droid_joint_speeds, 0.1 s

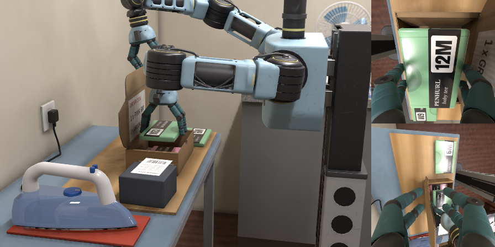R joints 119 23 -106 65 -57 106 42, 510 -146 279, -21 0 -98, -98 0 21, 36, tips 19 -26 131, 19 26 131, -19 26 131, -19 -26 131. L joints 96 18 -94 98 -85 86 80, 423 -2 116, 0 0 -100, 100 0 0, 107, tips 19 62 132, 19 -61 132, -19 -61 132, -19 62 132. Torso joints 690. Base. Camera 55 1426 561, 20 -94 -28, -98 -21 0

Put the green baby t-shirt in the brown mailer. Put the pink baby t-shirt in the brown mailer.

[0.00, 0.00, 0.00, -0.01, 0.00, 0.00, -0.01, 0.68, 0.000, 0.000, 0.000, 0.000, 0.000, 0.000, 0.000, 0.000, 0.000, 0.000, 0.000, 0.000, -0.12, -0.12, -0.11, -0.22, -0.10, -0.08, -0.10, 0.18, 0.000, 0.000, 0.000, 0.000, 0.000, 0.000, 0.000, 0.000, 0.000, 0.000, 0.000, 0.000, 0.000, 0.000, 0.000, 0.00]
